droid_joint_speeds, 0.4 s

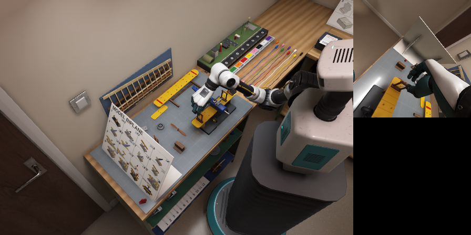R joints 8 27 131 56 -93 -30, 408 -200 1041, 14 2 -99, 51 86 9, 14, tips 15 32 124, 24 61 126, 6 61 125, -10 40 66, -21 39 59. Torso joints 449. Base. Camera 300 541 2071, 17 -54 -82, -97 -24 -4

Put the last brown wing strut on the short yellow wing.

[0.30, -0.45, -0.18, -0.32, -0.36, -0.09, 0.78, 0.000, -0.010, 0.000, 0.000, 0.007, 0.000, 0.000, 0.010, 0.000, 0.000, 0.000, 0.000, 0.000, 0.000, 0.000, 0.000, 0.000, 0.000, 0.000]
